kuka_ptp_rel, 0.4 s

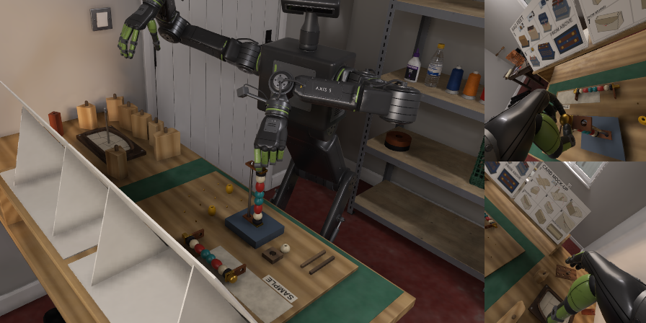R joints 123 71 -76 103 -89 101 -148, 417 -365 402, 0 0 -100, 100 0 0, 96, tips 15 -12 123, 21 106 124, 4 106 125, -13 107 122, -28 104 102. L joints 108 41 -95 112 67 -92 91, 502 167 221, 1 1 -100, -93 -36 -1, 9, tips 18 -30 106, 18 -63 108, 6 -45 63, -10 -43 55, -22 -42 51. Torso joints 426. Base. Camera 1345 712 817, -70 -51 -50, -61 79 5

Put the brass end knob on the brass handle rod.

R: PTP_REL {A1 0.02, A2 -0.06, A3 0.00, A4 -0.17, A5 -0.01, A6 0.03, A7 -0.10}
L: PTP_REL {A1 -1.78, A2 8.35, A3 2.07, A4 0.00, A5 5.68, A6 18.38, A7 -33.09}
L: GRIP(0.0)
